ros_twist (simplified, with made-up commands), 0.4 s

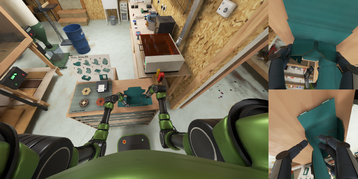R 530 -174 944, 3 42 -91, -94 32 12, 28, tips 0 -23 145, 12 23 147, -12 21 147. L 495 18 914, -3 -65 -76, 100 4 -7, 111, tips 0 67 145, 12 -61 148, -12 -62 147. Base. Camera 100 -7 1761, 52 -5 -85, -9 -100 0

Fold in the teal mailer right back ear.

right_twist: {linear: {x: 0.012, y: 0.045, z: -0.038}, angular: {x: -0.01, y: -0.01, z: -0.04}}
right_gripper: {position: 0.018}
right_thumb: {thumb_x: 0.000, thumb_y: 0.009, thumb_z: -0.004}
right_index: {index_x: 0.000, index_y: -0.005, index_z: -0.003}
right_middle: {middle_x: 0.000, middle_y: -0.008, middle_z: -0.004}
left_twist: {linear: {x: 0.001, y: 0.000, z: 0.000}, angular: {x: 0.00, y: 0.00, z: 0.00}}
left_gripper: {position: 0.096}
left_thumb: {thumb_x: 0.000, thumb_y: 0.000, thumb_z: 0.000}
left_index: {index_x: 0.000, index_y: 0.004, index_z: 0.000}
left_middle: {middle_x: 0.000, middle_y: 0.000, middle_z: 0.000}
cmd_vel: {linear: {x: 0.000, y: 0.000}, angular: {z: 0.000}}
